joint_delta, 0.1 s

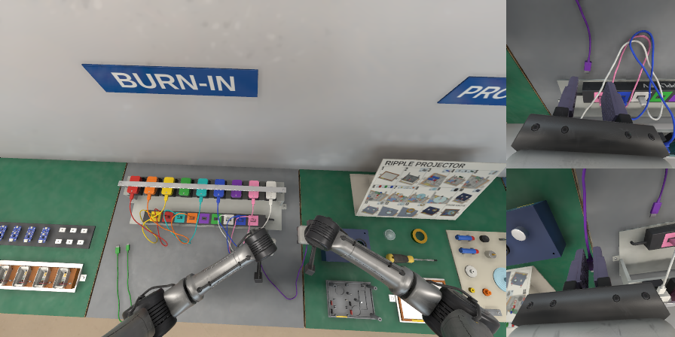R joints 4 39 -53 116 26 -85 60, 268 -191 146, -1 0 -100, 7 100 0, 11. L joints 2 7 -58 97 2 -89 44, 251 -25 108, 6 -1 -100, 25 97 0, 38. Torso joints 620. Base. Head 0 69. Camera 216 -1 943, 36 0 -93, 0 -100 0

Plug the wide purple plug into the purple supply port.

R501511504504509503490489 L506482499420496563497500 B500500500
